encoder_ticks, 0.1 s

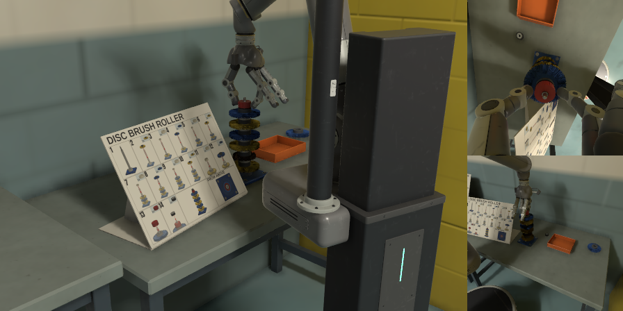R joints -12 10 -14 105 -19 78 128, 539 -1 258, 0 0 -100, -89 -46 0, 46, tips 0 -36 176, 30 125 157, 0 33 178, -30 125 157. Torso joints 638. Base. Camera -873 792 651, 83 -44 -34, -47 -88 0
1909,2159,1892,3237,1827,2933,3504,46,0,-36,176,30,125,157,0,33,178,-30,125,157,638,0,0,2048

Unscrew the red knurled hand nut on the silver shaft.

1888,2161,1869,3237,1831,2933,3740,46,0,-35,176,30,125,157,0,34,178,-30,125,157,638,0,0,2048
